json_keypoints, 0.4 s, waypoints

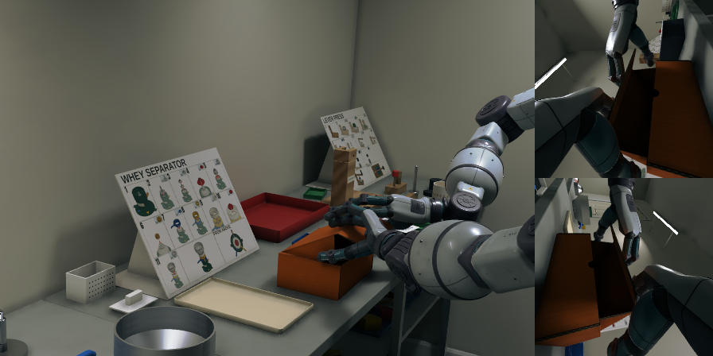R 626 0 134, 93 -8 -35, 27 80 54, 84, tips 21 6 154, 30 110 154, 6 111 154. L 645 192 136, 94 -7 -34, -13 84 -53, 87, tips 22 -4 153, 30 -110 154, 6 -111 154. Base. Camera 165 1702 645, 38 -89 -23, -91 -40 5
{"right": {"points": [513.7, 8.7, 176.4, 611.9, -41.9, 106.2, 639.7, 41.3, 162.6], "thumb": [21.1, 5.6, 153.8], "index": [30.0, 110.1, 154.0], "middle": [5.8, 110.5, 154.5]}, "left": {"points": [532.3, 201.0, 176.8, 637.7, 236.8, 107.2, 651.5, 147.6, 163.9], "thumb": [21.5, -3.5, 153.3], "index": [30.0, -110.4, 154.2], "middle": [6.2, -110.6, 154.1]}, "base": [0.0, 0.0, 0.000]}

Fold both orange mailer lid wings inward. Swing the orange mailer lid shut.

{"right": {"points": [515.2, 9.2, 179.9, 612.3, -41.5, 108.6, 641.1, 41.3, 164.6], "thumb": [21.6, 6.5, 153.7], "index": [30.5, 109.6, 154.6], "middle": [5.8, 109.1, 154.5]}, "left": {"points": [533.7, 201.6, 181.4, 637.9, 236.6, 110.8, 653.0, 150.6, 165.9], "thumb": [21.6, -6.8, 153.3], "index": [30.1, -107.8, 154.3], "middle": [6.2, -108.8, 154.1]}}
